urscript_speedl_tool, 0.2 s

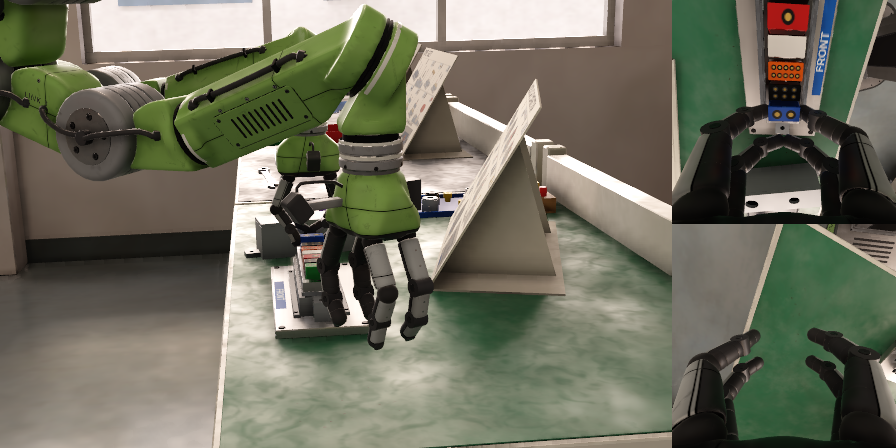R 28 303 817, 0 100 0, -50 -1 87, 52, tips 18 -34 147, 18 34 146, -18 34 147, -18 -33 146. L -47 334 1271, 0 100 1, -99 0 -10, 28, tips 19 22 146, 18 -22 146, -18 -6 141, -18 6 141. Base. Camera 412, -1 24 97, 100 3 0

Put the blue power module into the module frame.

speedl(in_tool([0.000, 0.000, 0.000, 0.00, 0.00, 0.00]), a=5) # right
rq_move(150) # right
set_thumb([0.000, 0.000, 0.000]) # right
set_index([0.000, 0.000, 0.000]) # right
set_middle([0.000, 0.000, 0.000]) # right
set_ring([0.000, 0.000, 0.000]) # right
speedl(in_tool([-0.002, 0.001, 0.025, 0.00, 0.00, 0.00]), a=5) # left
rq_move(228) # left
set_thumb([0.000, 0.000, 0.000]) # left
set_index([0.000, 0.000, 0.000]) # left
set_middle([0.000, 0.000, 0.000]) # left
set_ring([0.000, 0.000, 0.000]) # left
set_base([0.000, 0.000, 0.00])
